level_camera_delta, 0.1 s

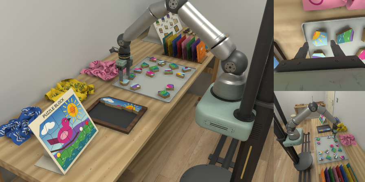R -62 796 1422, 0 100 0, 49 0 87, 66. Base. Camera 1651, 1 53 85, 100 -1 0

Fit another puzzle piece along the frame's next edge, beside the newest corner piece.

R500513500500500500500
